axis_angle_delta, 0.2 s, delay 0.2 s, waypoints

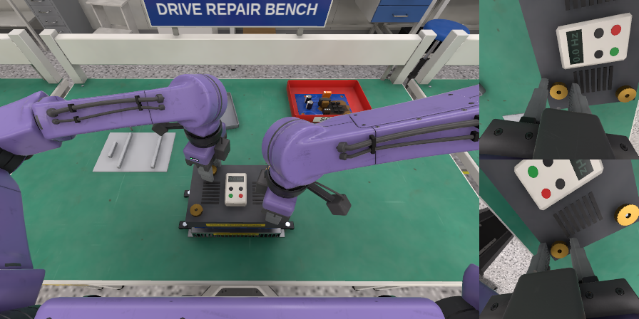R 294 -77 133, 0 0 -100, 93 -36 0, 34. L 395 67 132, 0 1 -100, -93 36 0, 34. Base. Head 0 56. Camera 122 0 571, 57 0 -82, 0 -100 0

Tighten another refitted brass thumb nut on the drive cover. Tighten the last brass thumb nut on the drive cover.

right position: 0.1 0.0 -0.1; rotation: 0.00 0.00 1.00 62.0
left position: 0.0 0.1 0.0; rotation: -0.01 0.00 1.00 62.4
base: 0.0 0.0 0.0
head: -0.7 -0.4
